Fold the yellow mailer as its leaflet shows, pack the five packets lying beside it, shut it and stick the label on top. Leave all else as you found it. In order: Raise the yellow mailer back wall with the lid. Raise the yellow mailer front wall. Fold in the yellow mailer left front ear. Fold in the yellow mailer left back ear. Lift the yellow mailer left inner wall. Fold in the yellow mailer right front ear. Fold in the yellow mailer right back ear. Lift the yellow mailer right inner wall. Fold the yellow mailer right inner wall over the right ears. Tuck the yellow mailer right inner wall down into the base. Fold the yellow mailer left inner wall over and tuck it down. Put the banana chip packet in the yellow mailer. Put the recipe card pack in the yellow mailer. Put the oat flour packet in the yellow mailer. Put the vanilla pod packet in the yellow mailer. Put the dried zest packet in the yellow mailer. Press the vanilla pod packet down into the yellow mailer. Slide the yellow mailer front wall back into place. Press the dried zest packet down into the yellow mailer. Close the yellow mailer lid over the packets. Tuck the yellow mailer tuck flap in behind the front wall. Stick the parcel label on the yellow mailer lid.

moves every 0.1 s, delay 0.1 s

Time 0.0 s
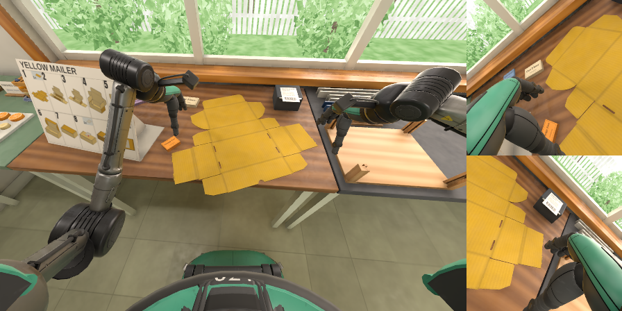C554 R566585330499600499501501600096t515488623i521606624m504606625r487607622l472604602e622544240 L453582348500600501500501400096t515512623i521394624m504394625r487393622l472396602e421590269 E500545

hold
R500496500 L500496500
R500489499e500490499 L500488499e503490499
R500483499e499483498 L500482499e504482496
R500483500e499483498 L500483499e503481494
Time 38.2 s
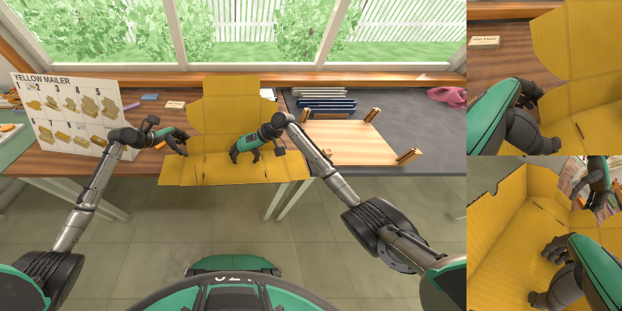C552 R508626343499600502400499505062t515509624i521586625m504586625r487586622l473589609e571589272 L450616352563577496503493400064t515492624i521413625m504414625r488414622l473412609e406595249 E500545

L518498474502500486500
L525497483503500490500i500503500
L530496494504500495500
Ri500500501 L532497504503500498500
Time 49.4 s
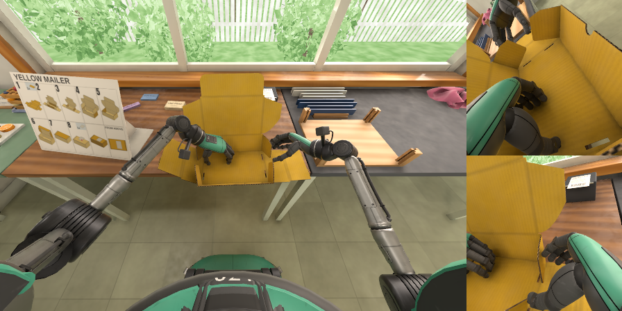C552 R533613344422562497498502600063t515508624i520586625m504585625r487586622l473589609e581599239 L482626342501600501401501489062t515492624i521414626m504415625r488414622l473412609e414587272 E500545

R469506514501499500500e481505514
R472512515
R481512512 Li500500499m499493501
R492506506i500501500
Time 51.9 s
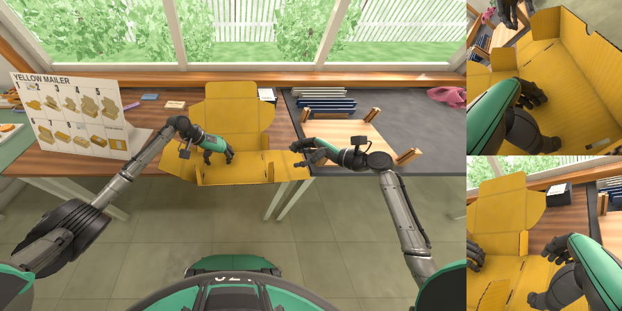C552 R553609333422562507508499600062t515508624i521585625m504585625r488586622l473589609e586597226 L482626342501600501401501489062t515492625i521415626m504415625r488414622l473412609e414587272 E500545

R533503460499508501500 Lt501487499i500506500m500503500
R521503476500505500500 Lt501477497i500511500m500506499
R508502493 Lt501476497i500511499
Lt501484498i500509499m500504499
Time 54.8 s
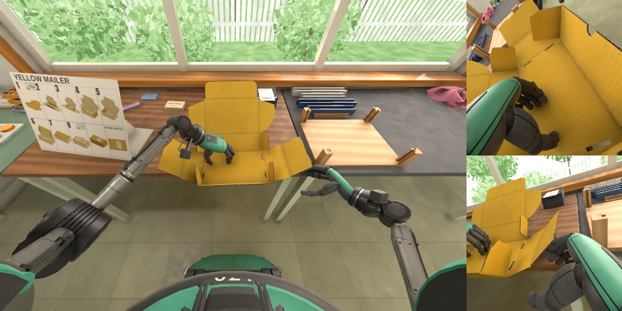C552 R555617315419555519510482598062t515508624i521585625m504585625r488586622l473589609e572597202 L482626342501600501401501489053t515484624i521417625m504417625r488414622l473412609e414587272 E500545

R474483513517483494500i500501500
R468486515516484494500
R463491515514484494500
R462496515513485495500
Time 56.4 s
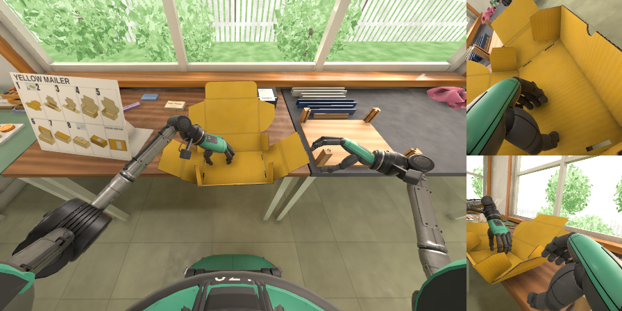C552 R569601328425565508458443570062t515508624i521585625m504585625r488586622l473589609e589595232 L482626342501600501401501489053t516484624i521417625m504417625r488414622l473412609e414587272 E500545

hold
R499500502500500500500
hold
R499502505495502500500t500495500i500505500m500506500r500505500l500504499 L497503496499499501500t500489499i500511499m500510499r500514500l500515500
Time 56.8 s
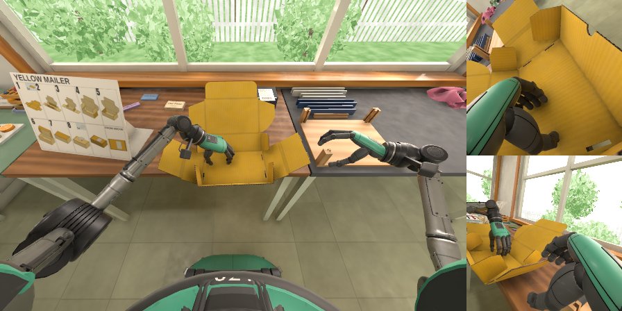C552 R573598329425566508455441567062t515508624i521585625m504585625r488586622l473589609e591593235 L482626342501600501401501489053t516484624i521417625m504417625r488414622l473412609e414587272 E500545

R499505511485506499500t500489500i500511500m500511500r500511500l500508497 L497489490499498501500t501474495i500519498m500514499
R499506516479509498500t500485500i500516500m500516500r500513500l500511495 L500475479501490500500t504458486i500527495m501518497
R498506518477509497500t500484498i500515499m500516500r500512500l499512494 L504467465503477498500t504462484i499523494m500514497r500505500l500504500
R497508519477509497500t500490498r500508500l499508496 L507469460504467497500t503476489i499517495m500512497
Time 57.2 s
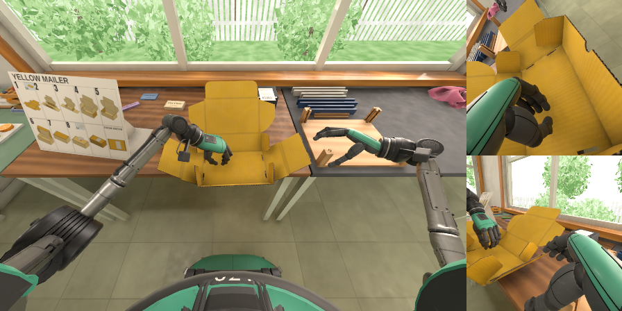C552 R572599332426567500460456580083t515498625i521596625m504596626r487596622l473596606e593591236 L482621336500600501402500482013t517461619i521435623m504430624r488427622l473426609e410587268 E500545

R495510523477510497500i500504499r500507500 L509474466504462496500t497527510i500489504m500496503
R492512528478510497500 L509478475504461496500e505517467
R489514533479509498500 L509482480504461496500e518521471
R487516534482508498500 L509486481505460496500
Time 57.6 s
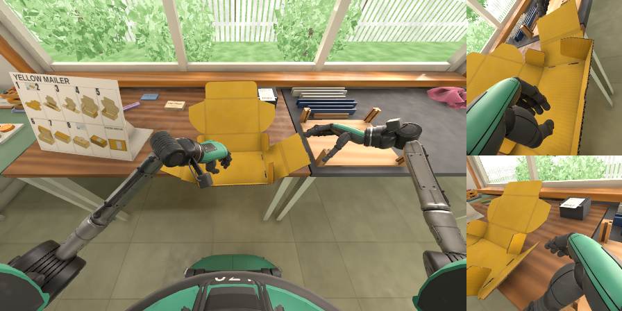C552 R570604344427567485472492596096t515488623i521606624m504606625r487607622l472604602e597587246 L485608321504599510430509429023t515470623i521432625m504432625r488430622l472428609e406593252 E500545

R486517534485507498500 L509489480505460497500
R485517534487506498500 L507495475505460497500
R484518534488505498500 L505504467505461497500
R487514526492503499500 L503507470504471498500
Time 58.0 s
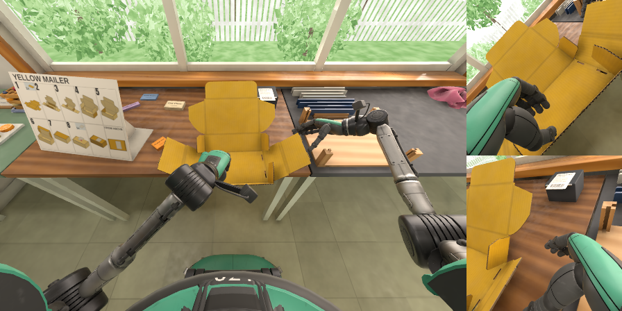C552 R564612359427563476481515597096t515488623i521606624m504606625r487607622l472604602e592582262 L488605312502598519483519403030t515476624i521430625m504430625r488430622l472428609e418602240 E500545

R493506512497502499500 L501504484502486499500
R497502503 L500508499
L500517508498500501500
L499524513
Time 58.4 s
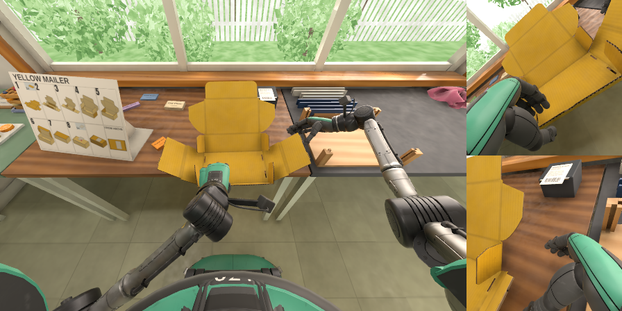C552 R561614364427563474484521597096t515488623i521606624m504606625r487607622l472604602e588580270 L488608307500598521503521402030t515476624i521430625m504430625r488430622l472428609e424604232 E500545

L499524514499500500500e495499504
L499523512498500500500e496499504
L499520511498500500500e499499504
L500518510497500500500
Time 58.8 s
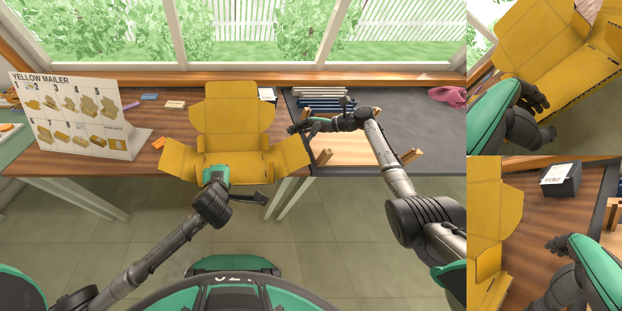C552 R561614364427563475484521597096t515488623i521606624m504606625r487607622l472604602e588580270 L488618312499598518503518402030t515476624i521430625m504430625r488430622l472428609e422604233 E500545

L500517510497500500500
L500512508497500499500
hold
L500501500
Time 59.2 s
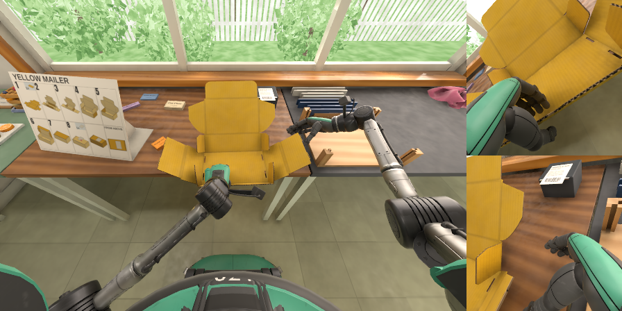C552 R561614364427563475484520597096t515488623i521606624m504606625r487607622l472604602e588580270 L488624316500599514503514401030t515476624i521430625m504430625r488430622l472428609e423604235 E500545

hold
hold
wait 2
R501499499 L500499498
L500498498
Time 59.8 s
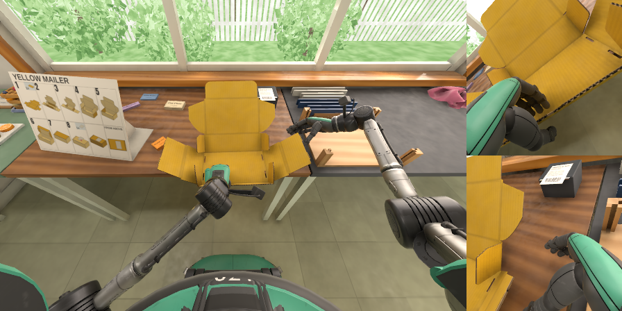C552 R561614364427563475484520597096t515488623i521606624m504606625r487607622l472604602e588580270 L488625316500599514503514401030t515476624i521430625m504430625r488430622l472428609e423604235 E500545

hold
hold
hold
L500501503493500500500t500499500i500502500m500501500r500502500l500501500
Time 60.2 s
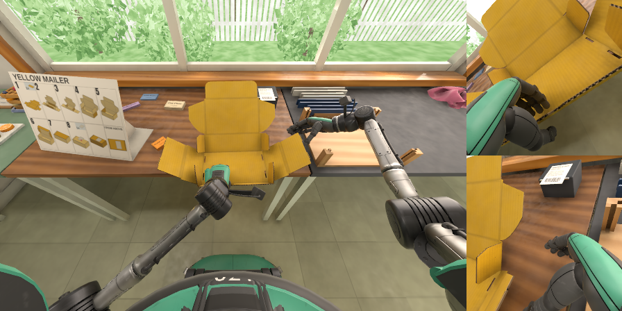C552 R562614364427563475484520597096t515488623i521606624m504606625r487607622l472604602e588580270 L488624315500599514503514401030t515476624i521430625m504430625r488430622l472428609e423604235 E500545

L499501505486500500500t500495500i500505500m500505500r500506500l500505500
L500501507483500500500i500505500
L500501507483500500500t500501500i500506500m500505500r500506500l500505500e511497526
L500501506483500499500i500506500m500505500r500506500l500505500e504494531
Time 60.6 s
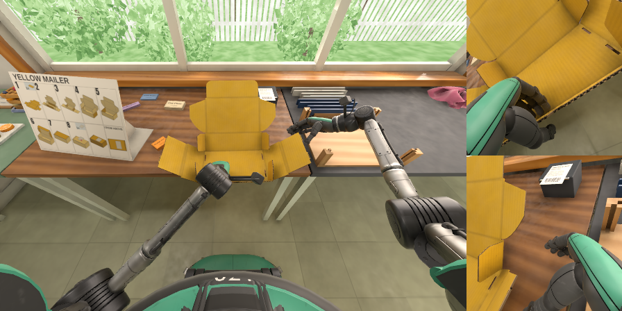C552 R561614364427563475484520597096t515488623i521606624m504606625r487607622l472604602e588580270 L488625317500600494503494400022t515472624i521435626m504435625r488435622l472432609e428604240 E500545

L499501506484500499500t500501500i500501500m499500500l500505500e502493530
L499501503490500500500t502481495i500507497m500502498l500505500e501496518
Lt502484496i500503498m500500499r500502499
Lt501489498i500504499m500502499r500503499
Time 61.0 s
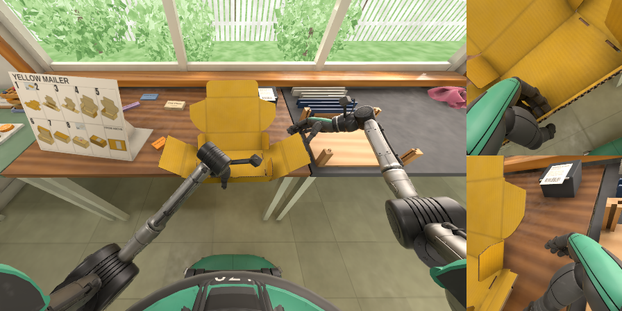C552 R561614364427563474484521597096t515488623i521606624m504606625r487607622l472604602e588580270 L488625318500597476503476403013t516466622i521438625m504437624r488439622l472438609e430602251 E500545

Lt499500501i500505499m500502500r500505498l500501500
Lt499500501i500506499m500503500l500501500
R500500500 Lt499497500i500507498m500503500r500504498l500502500
Lt500494498i500507498m500503499l500503500
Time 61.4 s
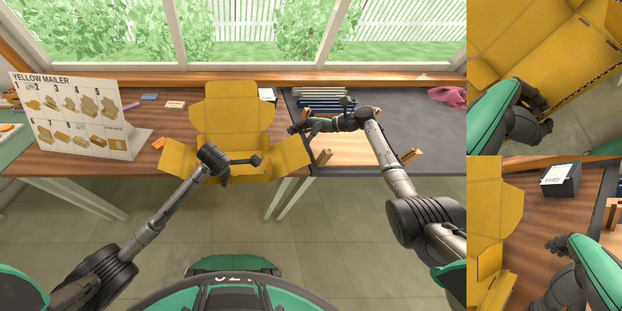C552 R562614364427563475484520597096t515488623i521606624m504606625r487607622l472604602e588580270 L488625318500597476503476403007t515462622i521441624m504440624r488443621l472440609e430602251 E500545

R500500500 L500500500t500493498i499507498m500504499
R500500506 L500500507t501493498i499507498l500502500e497497508
R499499514 L500500515t501492498i499508498m500503500e494493517
R499500519 L499500519t501490496i500509497m500503499r500499501l500502500e497492518
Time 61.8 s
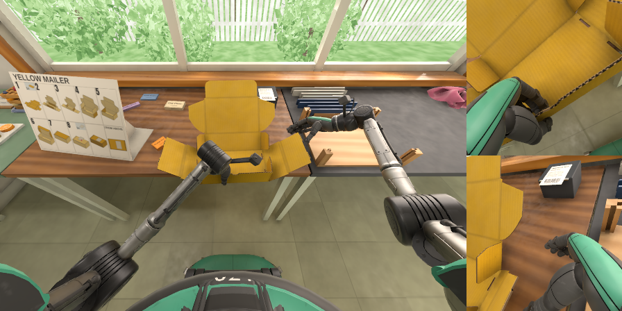C552 R562614366427563475484520597096t515488623i521606624m504606625r487607622l472604602e588579271 L488625320500597476503476403001t515460622i520444624m504443624r488444620l472443609e429601253 E500545

R500501520 L500500520t501488496i500510497m500504499e502494515
R500500520500500500500 L500500520t502486495i500510496m500505498l500502500
R500499518 L500500518t502485494i499510496r500501500e502494514
R500499512 L500500512t502483493i499511495m501506498l500502500e499494511
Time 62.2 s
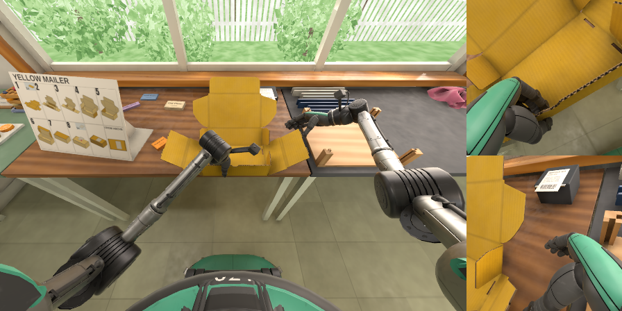C552 R562614374426562474484521596096t515488623i521606624m504606625r487607622l472604602e583572281 L488625329500597476502476403000t515460622i521445624m504444624r487443621l472445609e429599260 E500545

L500500505t502482493i499512496e498497505
R500500501 Lt502481492i499512495r500502500
Lt502480491i499513495m500507497
Lt503479491i499515494m500508497l500501500
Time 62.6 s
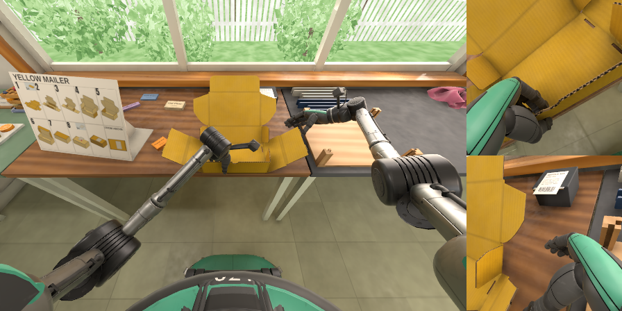C552 R562614376427563474484521597096t515488623i521606624m504606625r487607622l472604602e580567286 L488625331501597476502476403000t515459622i520446625m505445624r487444621l472446609e429597263 E500545

Lt503478490m500508496r501503499
Lt503476489i499516493m500509496
Lt503475488m500509496l501501500
Lt504474487i500517492m501510495r500503499
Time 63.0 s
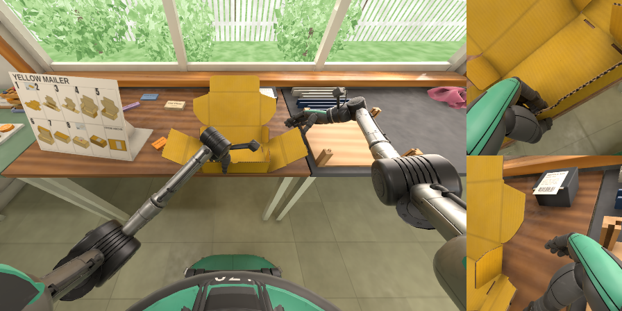C552 R562614376427563474484521597096t515488623i521606624m504606625r487607622l472604602e580567286 L488625331501597477502476403000t514460623i518446625m504445624r488445621l472447609e429597263 E500545

Lt505473487
Lt505472486i502518492m501510495
Lt505471485m500510495
Lt504470484r500503499
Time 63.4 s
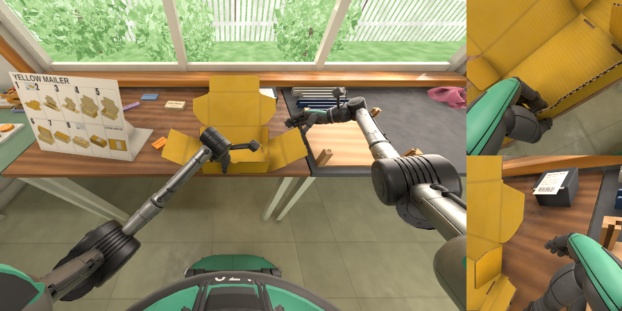C552 R562614376427563475484521597096t515488623i521606624m504606625r487607622l472604602e580567286 L488625331501597477502477403000t515460623i520447625m504446624r488446621l473448609e429597263 E500545

hold
Lt505468483i500519491m501511494
hold
Lt506466482i500520490m502512494r501504498
Lt506466480m502512493
Lt506465480i500521489m501513493
R500500499 L499501499
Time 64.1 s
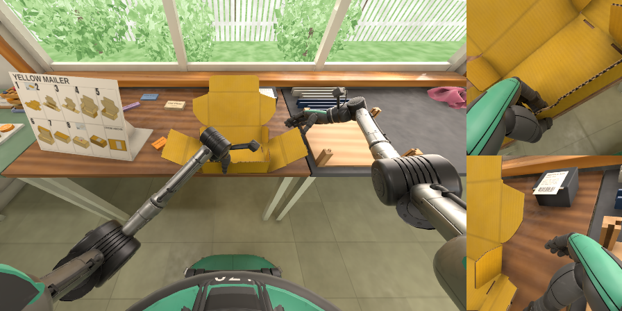C552 R562614376427563475484521597096t515488623i521606624m504606625r487607622l472604602e580567286 L488625331501597477502477403000t515459623i520447625m505446624r488446621l473448609e429597263 E500545

R499500496 L499501496 B503500500
R499499493 L499501493 B506499500
R499500492 L498501491 B509498500
R500501490 L498501489 B512498500
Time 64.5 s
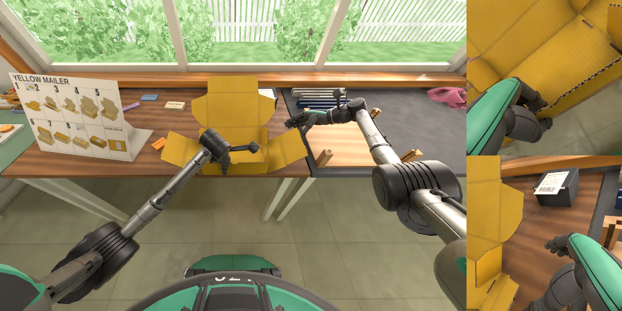C552 R561614375427563475484520597096t515488623i521606624m504606625r487607622l472604602e582570284 L488625329501597477502477403000t515460623i520447625m504446624r488447620l473448609e428598262 E500545

R499500488 L498501488 B513498500
R498500487 L498501488 B513498500
R498500486 L498501487 B513498500
R498500488 L498501488 B512499500
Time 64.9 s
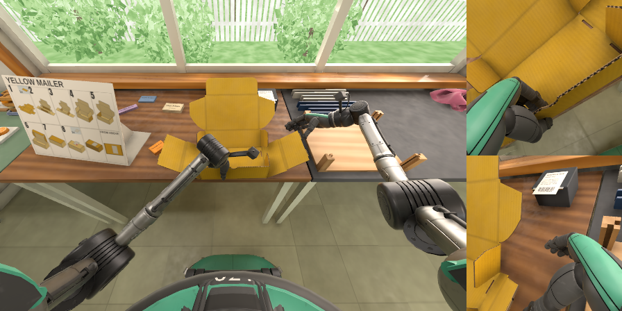C552 R561614370427563475484521597096t515488623i521606624m504606625r487607622l472604602e585576276 L487625324501597477502477403000t515460623i520447625m504447624r488447620l473448609e426599258 E500545

R499500491 L499501490 B510499500
R499499493 L499501493 B508499500
R499499495 L499501496
hold
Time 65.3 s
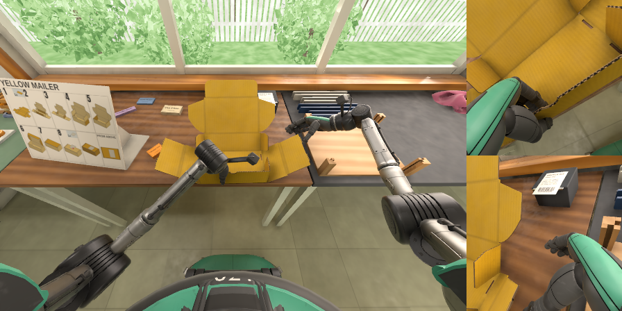C552 R560614365427563474484521597096t515488623i521606624m504606625r487607622l472604602e587580271 L486625320501597477502477403000t515460623i520448624m504447624r488447620l473448609e425599255 E500545

hold
Lt505464479i499520490m501513492r500502499
hold
hold
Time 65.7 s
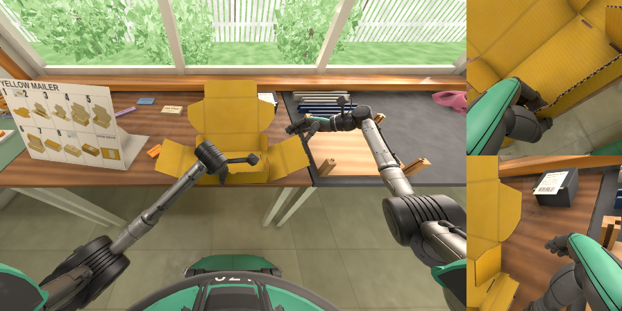C552 R560614365427563474484520597096t515488623i521606624m504606625r487607622l472604602e587580271 L486625319501597477502477403000t515460623i520448625m503447624r488447620l473448609e424600255 E500545

L500500500500500500500
hold
hold
hold
